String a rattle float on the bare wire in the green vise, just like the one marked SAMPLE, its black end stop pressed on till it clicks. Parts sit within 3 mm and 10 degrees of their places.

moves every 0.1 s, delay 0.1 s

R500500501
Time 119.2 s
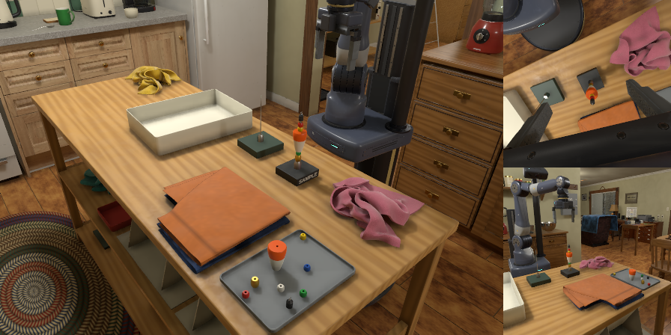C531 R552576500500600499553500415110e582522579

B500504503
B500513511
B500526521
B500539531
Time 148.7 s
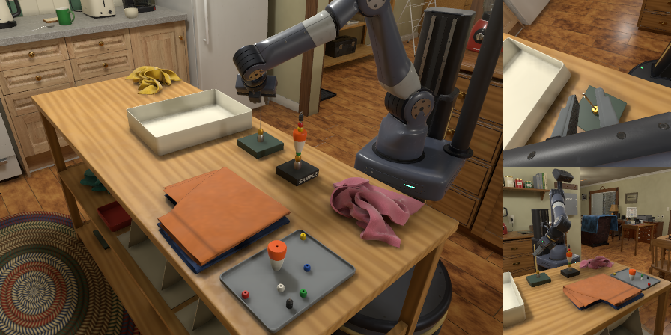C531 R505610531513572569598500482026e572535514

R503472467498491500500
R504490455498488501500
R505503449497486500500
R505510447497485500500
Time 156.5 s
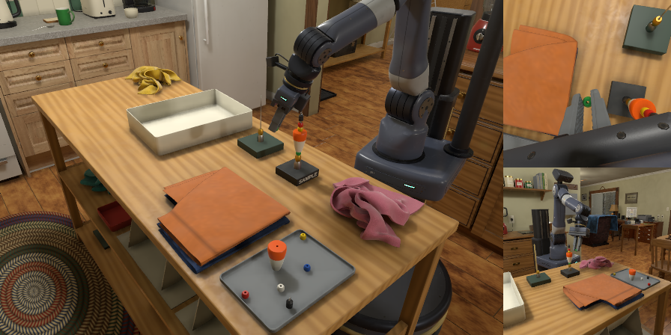C531 R512610483466593516543501590014e599524517

R495486553501505500500
R495488554500505500500
R495491554500505500500
R495496553501505500500
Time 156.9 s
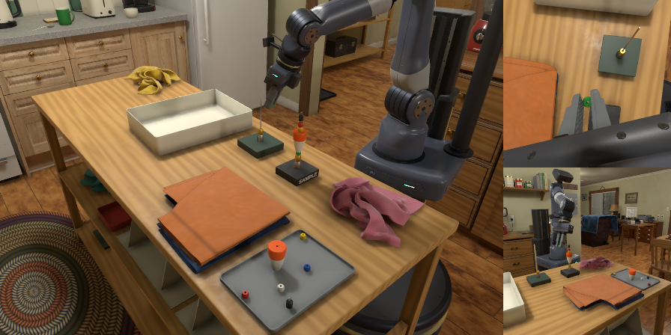C531 R509604507467593518550501587014e604523523

R495501553501505500500
R495503547
R496504535
R497503521
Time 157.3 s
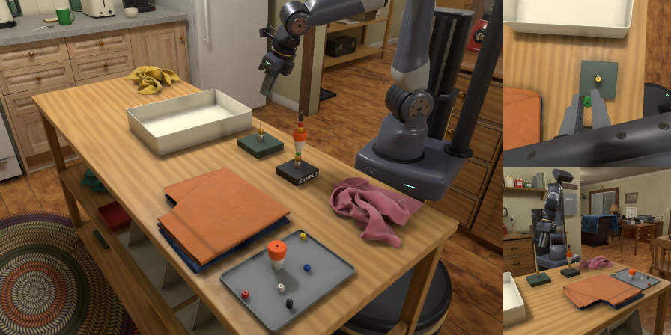C531 R507605528468593520554500584014e605522526

R499502509500501500500
hold
R500500500
hold
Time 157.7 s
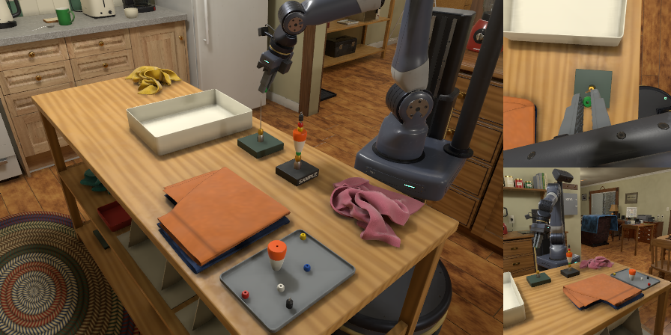C531 R507605532468593521555500583014e604523526

hold
hold
R500501499
hold
R500500499
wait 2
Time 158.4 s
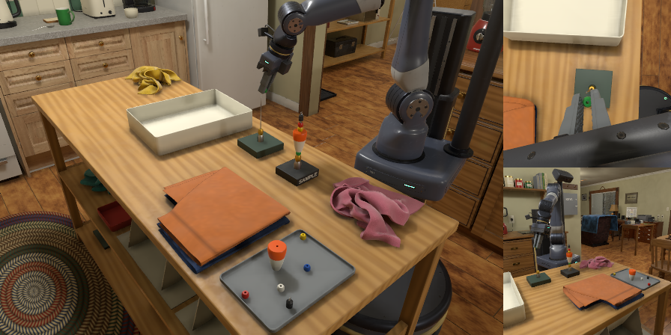C531 R507606532468593521555500583014e604523526

hold
R498501501
R497502502
R496503503
R496503503
R496503503
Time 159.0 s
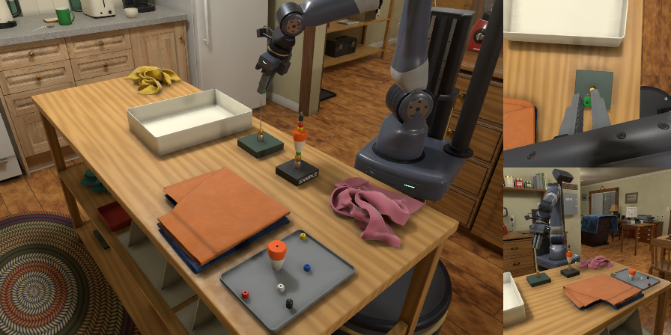C531 R505607532468593521555500584014e602523526

R497503502
R498504501
R500505501
R501505500
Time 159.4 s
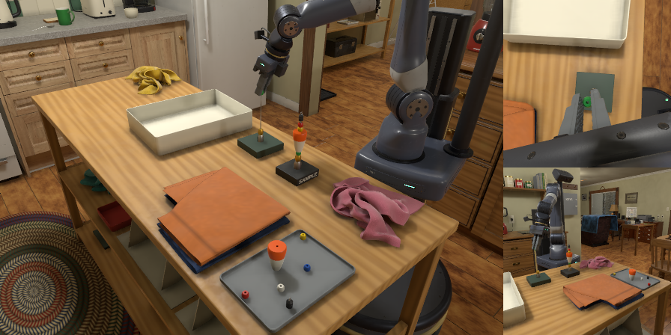C531 R504608533468593521555500583014e601523526

R500505500
R500503500
hold
hold
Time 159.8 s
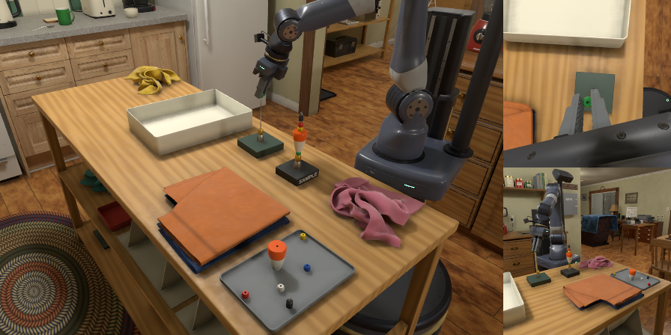C531 R504610533468593521555500584014e600523526

R501511500
R501524500
R500535500
R500540500
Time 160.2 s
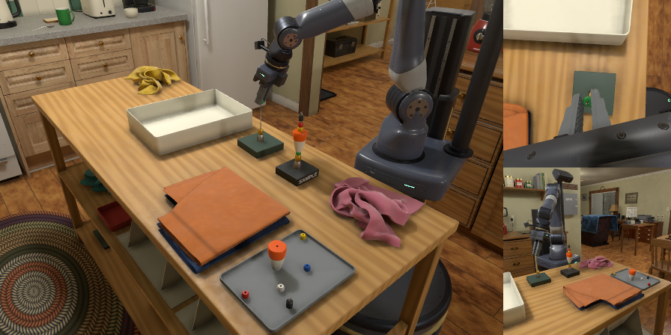C531 R504619533468593521555500583014e596524526

R501540500
R501535500
R501527500
R501518500
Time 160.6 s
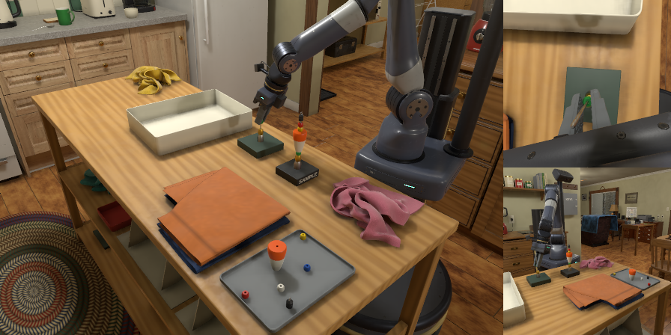C531 R504635533468593521555500583014e587527526

R501509500
hold
hold
R501500500500500500538
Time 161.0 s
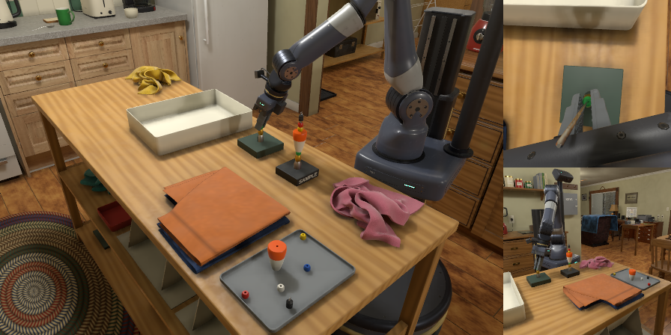C531 R504637533468592521555500584014e586527525

hold
hold
hold
hold
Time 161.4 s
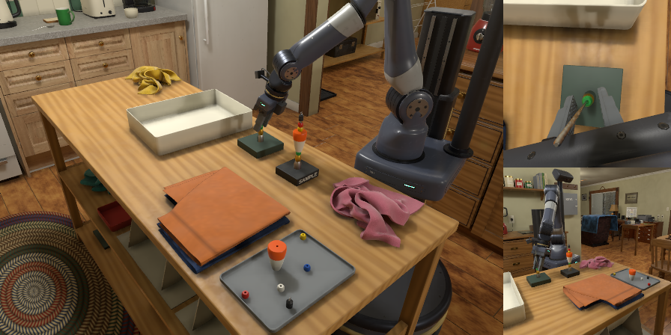C531 R504637533468592521555500584042e586527525

hold
hold
hold
R500497500
R500484500
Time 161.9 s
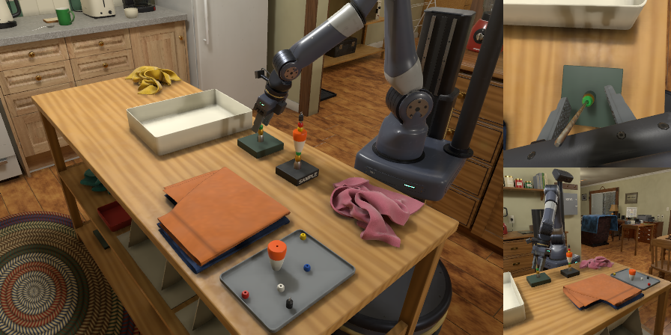C531 R504637533468592521555500584052e586527525

R500470500
R500458500
R500450500
R500447499
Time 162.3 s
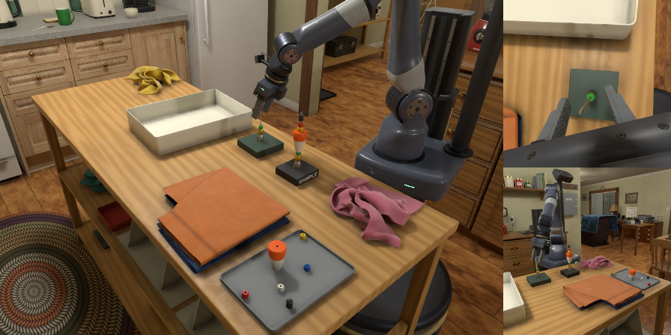C531 R504620533468592521555500584052e596524526

R500450495
R500463479500498499500
R501478461500497499500
R502493451499496498500
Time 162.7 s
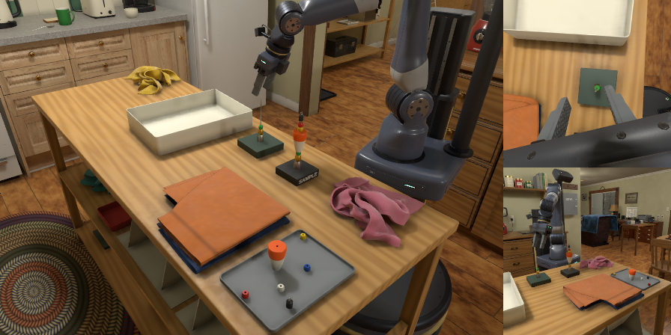C531 R505603524468593520553500585052e602523525

R502502448499496498500
R502508447499495498500
R502510447499495499500
R503510448498495499500
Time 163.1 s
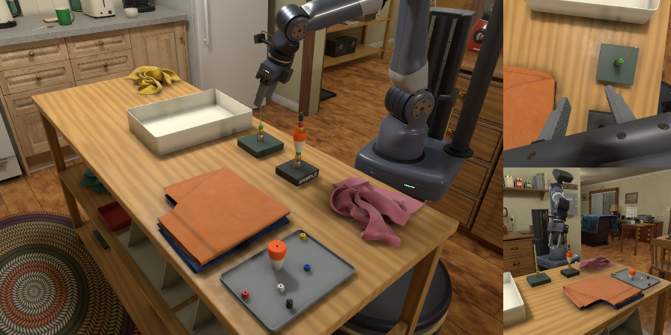C531 R506605501469594517547500588052e598524520

R503510447498495498500
R502510448499495498500
R502510448499494498500
R503510448498494498500
